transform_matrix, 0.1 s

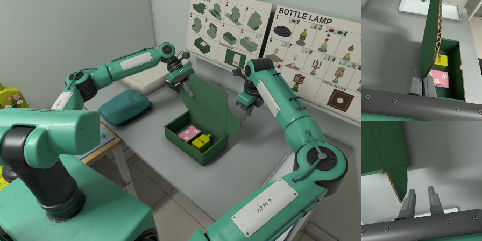R 702 -138 189, 3 11 -99, 98 -21 1, 24. L 713 110 186, -15 -73 -67, -98 21 -1, 2. Base. Camera -18 -377 837, 59 45 -67, 57 -82 -5
right matrix: 0.207 0.978 0.031 0.702 0.972 -0.209 0.109 -0.138 0.113 0.008 -0.994 0.189; gripper: 0.024
left matrix: -0.143 -0.978 -0.151 0.713 -0.650 0.208 -0.731 0.110 0.746 -0.007 -0.665 0.186; gripper: 0.002
base: 0.000 0.000 0.000

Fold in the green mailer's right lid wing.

right matrix: 0.206 0.978 0.032 0.697 0.972 -0.209 0.110 -0.139 0.114 0.008 -0.993 0.153
left matrix: -0.145 -0.978 -0.152 0.714 -0.653 0.210 -0.728 0.110 0.743 -0.006 -0.669 0.186; gripper: 0.000
